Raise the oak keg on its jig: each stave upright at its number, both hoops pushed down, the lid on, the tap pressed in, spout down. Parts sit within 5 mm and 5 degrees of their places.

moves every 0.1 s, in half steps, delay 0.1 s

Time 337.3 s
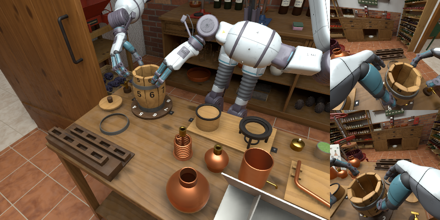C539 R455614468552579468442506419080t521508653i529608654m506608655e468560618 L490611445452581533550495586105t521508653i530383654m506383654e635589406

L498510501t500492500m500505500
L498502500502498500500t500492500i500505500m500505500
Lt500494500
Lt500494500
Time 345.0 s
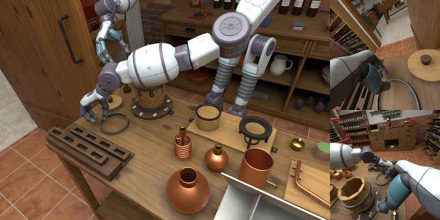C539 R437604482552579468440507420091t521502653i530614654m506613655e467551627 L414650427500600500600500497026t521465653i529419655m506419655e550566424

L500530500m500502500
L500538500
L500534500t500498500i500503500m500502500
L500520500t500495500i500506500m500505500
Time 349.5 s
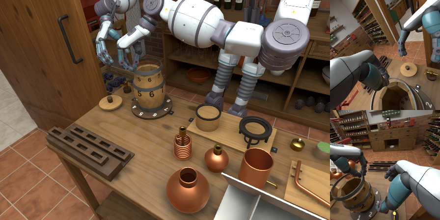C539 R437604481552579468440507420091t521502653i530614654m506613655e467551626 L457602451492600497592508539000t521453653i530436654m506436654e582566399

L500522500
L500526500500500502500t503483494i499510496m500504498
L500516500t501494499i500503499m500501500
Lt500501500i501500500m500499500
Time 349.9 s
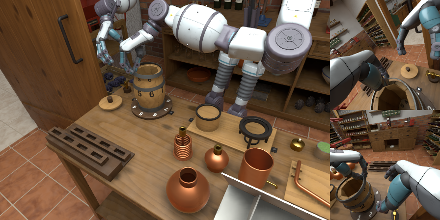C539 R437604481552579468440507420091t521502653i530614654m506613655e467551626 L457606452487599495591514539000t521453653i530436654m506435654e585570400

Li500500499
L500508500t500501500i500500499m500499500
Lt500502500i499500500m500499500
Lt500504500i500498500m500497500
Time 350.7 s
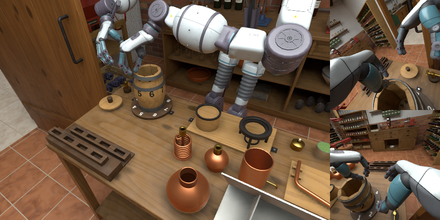C539 R438604482552579468440507420091t521502653i530614654m506613655e467551626 L457606452487599496591514539012t521458652i530426654m506425654e585570400

hold
R500500498t500503501i500496501m500498500 L502506500500498500500t502513501i500497500m500497500
R508502492498500500500t500505501i500495501m500495500 L504494499506494501500t502517501i500494500m500493500
R520506484498500501500t500510501i500493501m500497500 L513480497513486505500t502521500i500491500m500490500e515504495
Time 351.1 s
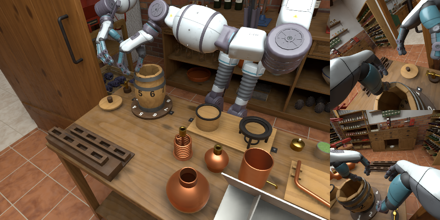C539 R438604481552579468440507420090t521503653i530612654m506613655e467551626 L457605451487599496591514539024t521465652i530421654m506421654e584570400

R540512468495498503500t500499500i500500499m500499500 L548476487526472512500t500511500i500490500m500489500e560520490
R560516455493498504500t500500499i500500499m500499500 L589482478536462521500t499504500i500489500m500489500e612538487
R572524447493498504500t500507500i500495500m500495500 L624498472543456525500t499502500i500489500m500490500e656554492
R570520449493500504500t501523499i500485500m500491499 L633504470545452527500t499505500i500489500m500490500e672552502
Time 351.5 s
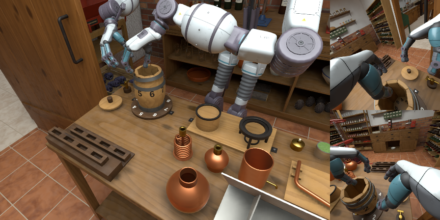C539 R445606476551579466441503419082t521507654i530609654m506610655e467554624 L465602450478597509581513557056t522484653i530408654m506408654e596574398

R550514463495500503500t500499500i500501500m500500499 L617518476545452529500t499508500i500489500m500490500e664550518
R530510478496500501500m500504500 L587534488541456528500t500509500i500491500m500490500e640550535
R511508490 L545542500528466521500t500505500m500494500e589546542
R503504497 L511538505517478514500t500501500
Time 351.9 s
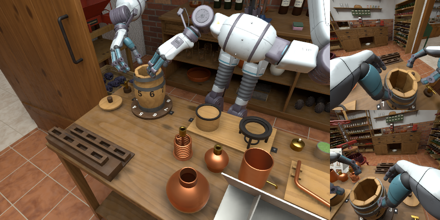C539 R456609467549579463441499419073t521513654i530605655m506607654e468559621 L488604446453584527556505582077t521491653i530394654m506395654e629584401

L495524505
Rt500499500 L498516501503496503500
hold
hold
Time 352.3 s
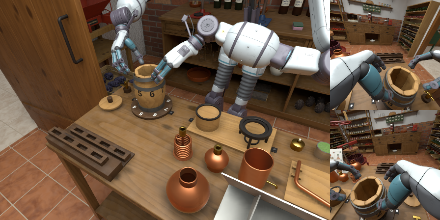C539 R456610467549578462441498419080t521508654i530608654m506609654e469560621 L488609447445579528548502588080t521493653i530392654m506392654e635589407

L500500500
hold
hold
hold
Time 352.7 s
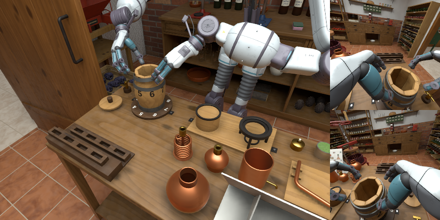C539 R456610467549578462441498419080t521508654i530608654m506609654e469560621 L488609447445578528547502588080t521492653i530392654m506392654e635590407

R504514499 L495510503500500498500
R509526496502500500500 L490518508
R512534493e500510490 L483516510502500499500
R512528491 L479506511
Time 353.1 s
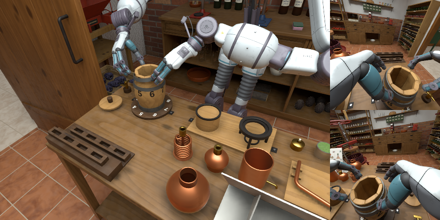C539 R457612467549579463441499419081t521508654i530608654m506609654e469561620 L488611447445579528547501588080t521492653i530392654m506392654e634590408

R517518488 L479502511
R522508485502500499500 L483506510
R523504483507498496500 L485512511502500499500
R521506482510500494500t505502500 L486516507505500497500t506497501
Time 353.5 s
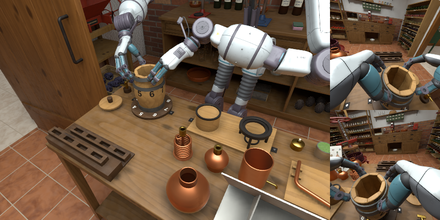C539 R460616465549579464441499419083t517506653i529609654m506609654e469562618 L484612449446579529548500588083t516495652i530390654m506392654e630592409

R516512485510500494500t507503501i501495501m500499500 L484520507507498496500t510496502i500503501
R512518491508500494500t509507501i501492501m500498500 L484524507507498496500t512495502i500505501
R512522495 L486526509505498497500t514494502
R509518496t508508501 L486524509502498499500t509491502m500501500e488508507
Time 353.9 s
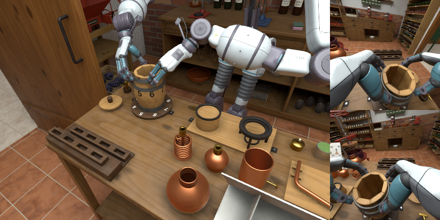C539 R461617463552579469442506419088t513503652i529614654m506608654e468563615 L483614449448579533548495588088t514498652i529387654m506392654e629592409

R511516496t508509502 L485528511502498499500t507489502m500502500
L484526508502498499500
R508510492 L484526508
L486522509
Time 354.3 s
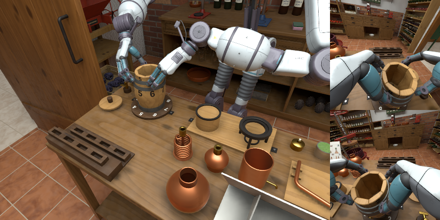C539 R461618464552579469442507419087t513503652i529614654m506607654e468564614 L483617449449579534548493587088t513499652i529387654m506393654e629592409

hold
hold
Rt508509501 L487516513
hold
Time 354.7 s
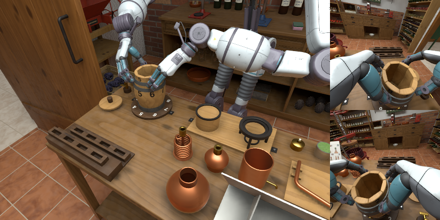C539 R461618463552579469442507419088t513503652i529614654m506607654e468564614 L483617449449579534548493587089t512499652i529387654m506392654e629592409

hold
R507506497500500498500 L484516515502498499500
R504506499503500497500 L480514516
L480516516502498499500
R507508497 L484518515
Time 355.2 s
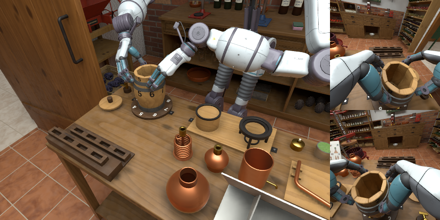C539 R461618463553580470442508419088t513503652i529614654m506608654e468563614 L483617449450579535548492588089t512499652i529387654m506392654e628592409

hold
hold
hold
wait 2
R486504509t504504501i500494501 L508516500t505495501i501504500m500501500
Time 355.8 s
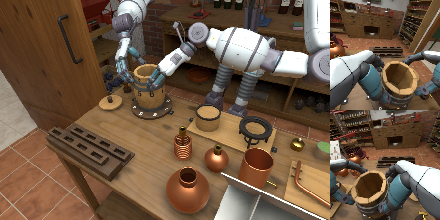C539 R460619463553579470442508419088t513503652i530615654m506608654e468563614 L482617449450579535547492588089t512499652i529387654m506392654e628593410

R466502523t499500500i500499500m500499500 L528514486t500499500i500499500m500501500
R457492527t498499500i500501500m500501500 L534504479t498501500m500499500e541484485
R463482526501500502500t500496500i500506500m500506500 L527480482500500500500t498504499i499498500m500497500
R463498543511498513500t505498500i500503500m500507500 L507458489497512497500t504503500i500498500m500493500
